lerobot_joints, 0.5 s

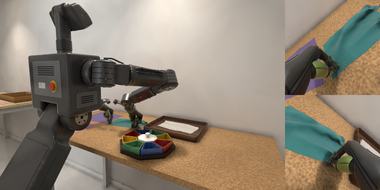R joints 85 30 -118 115 -149 68 -73, 450 -71 16, 1 5 -100, 100 2 1, 0, tips 13 58 120, 23 44 124, 6 65 123, -10 41 58, -21 40 52. L joints 27 36 -50 122 15 -84 58, 430 129 16, 0 -5 -100, -100 1 0, 0, tips 13 -48 124, 24 -48 125, 6 -60 126, -10 -40 66, -21 -39 60. Torso joints 414. Base. Camera -447 -693 386, 84 52 -14, 53 -85 1
{"right_j1.pos": 85.2, "right_j2.pos": 29.5, "right_j3.pos": -117.6, "right_j4.pos": 114.6, "right_j5.pos": -148.8, "right_j6.pos": 67.9, "right_j7.pos": -73.0, "right_grip.pos": 0, "right_thumb_x.pos": 12.8, "right_thumb_y.pos": 58.1, "right_thumb_z.pos": 119.5, "right_index_x.pos": 23.4, "right_index_y.pos": 44.5, "right_index_z.pos": 123.7, "right_middle_x.pos": 6.0, "right_middle_y.pos": 64.8, "right_middle_z.pos": 123.1, "right_ring_x.pos": -9.7, "right_ring_y.pos": 40.6, "right_ring_z.pos": 57.6, "right_little_x.pos": -21.4, "right_little_y.pos": 40.5, "right_little_z.pos": 52.3, "left_j1.pos": 26.5, "left_j2.pos": 36.3, "left_j3.pos": -49.5, "left_j4.pos": 121.8, "left_j5.pos": 15.1, "left_j6.pos": -84.0, "left_j7.pos": 57.9, "left_grip.pos": 0, "left_thumb_x.pos": 12.5, "left_thumb_y.pos": -47.5, "left_thumb_z.pos": 123.9, "left_index_x.pos": 24.5, "left_index_y.pos": -48.4, "left_index_z.pos": 125.1, "left_middle_x.pos": 6.3, "left_middle_y.pos": -59.6, "left_middle_z.pos": 126.0, "left_ring_x.pos": -9.7, "left_ring_y.pos": -39.9, "left_ring_z.pos": 66.0, "left_little_x.pos": -21.1, "left_little_y.pos": -39.0, "left_little_z.pos": 59.6, "t1.pos": 413.8, "forward.pos": 0.0, "left.pos": 0.0, "turn_left.pos": 0.0}

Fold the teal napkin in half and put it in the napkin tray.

{"right_j1.pos": 86.9, "right_j2.pos": 30.1, "right_j3.pos": -116.8, "right_j4.pos": 116.1, "right_j5.pos": -147.0, "right_j6.pos": 68.7, "right_j7.pos": -73.7, "right_grip.pos": 0, "right_thumb_x.pos": 19.7, "right_thumb_y.pos": 79.4, "right_thumb_z.pos": 106.1, "right_index_x.pos": 17.0, "right_index_y.pos": 29.9, "right_index_z.pos": 115.9, "right_middle_x.pos": 5.2, "right_middle_y.pos": 55.0, "right_middle_z.pos": 119.2, "right_ring_x.pos": -10.6, "right_ring_y.pos": 41.9, "right_ring_z.pos": 56.0, "right_little_x.pos": -21.6, "right_little_y.pos": 41.9, "right_little_z.pos": 50.6, "left_j1.pos": 27.0, "left_j2.pos": 36.2, "left_j3.pos": -49.2, "left_j4.pos": 122.4, "left_j5.pos": 15.9, "left_j6.pos": -85.1, "left_j7.pos": 57.8, "left_grip.pos": 58, "left_thumb_x.pos": 15.2, "left_thumb_y.pos": -11.2, "left_thumb_z.pos": 124.9, "left_index_x.pos": 23.8, "left_index_y.pos": -82.1, "left_index_z.pos": 125.4, "left_middle_x.pos": 6.3, "left_middle_y.pos": -83.9, "left_middle_z.pos": 125.0, "left_ring_x.pos": -9.7, "left_ring_y.pos": -40.0, "left_ring_z.pos": 66.0, "left_little_x.pos": -20.8, "left_little_y.pos": -39.0, "left_little_z.pos": 59.8, "t1.pos": 413.9, "forward.pos": 0.0, "left.pos": -0.3, "turn_left.pos": 0.0}
